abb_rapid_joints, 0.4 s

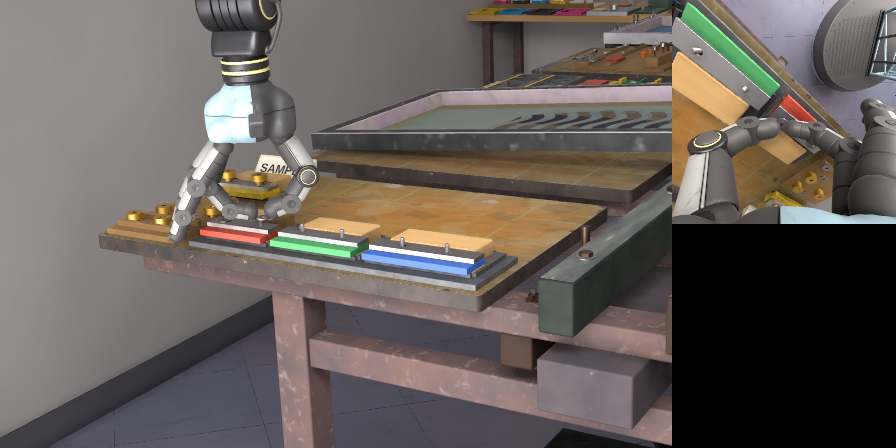R joints 23 30 40 135 -46 27 -118, 506 89 42, 2 0 -100, -99 13 -2, 7, tips 0 -18 158, 30 106 171, 0 12 160, -30 105 171. Torso joints 589. Base. Camera 295 -1281 431, 21 94 -28, 97 -24 -6
MoveAbsJ [23.2,30.5,39.5,134.9,-45.6,27.0,-118.3], vmax, fine, tool0;
g_MoveTo 6.7;
Set_thumb [0.0,-17.7,158.1];
Set_index [30.3,105.7,170.7];
Set_middle [0.0,12.3,159.6];
Set_ring [-30.3,105.1,170.8];
Set_torso [588.5];
Set_base [0.0,0.0,0.0];

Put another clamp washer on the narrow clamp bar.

MoveAbsJ [23.5,30.3,39.8,134.9,-45.4,27.1,-118.6], vmax, fine, tool0;
g_MoveTo 0.0;
Set_thumb [0.0,-14.7,156.4];
Set_index [30.3,105.6,170.8];
Set_middle [0.0,9.9,158.8];
Set_ring [-30.3,105.0,170.9];
Set_base [0.1,0.0,0.0];
